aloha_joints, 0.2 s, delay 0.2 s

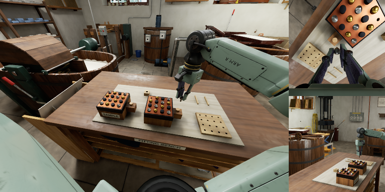R joints 50 115 -71 103 -60 101 -94, 657 68 172, 0 0 -100, 42 91 0, 18. Torso joints 607. Base. Camera 230 43 486, 66 39 -64, 51 -86 0
[0.864, 2.014, -1.231, 1.797, -1.055, 1.771, -1.643, 0.15, 0.607, 0.000, 0.000, 0.000]

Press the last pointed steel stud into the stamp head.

[0.625, 2.019, -1.252, 1.760, -1.062, 1.765, -1.446, 0.00, 0.605, 0.000, 0.000, 0.000]
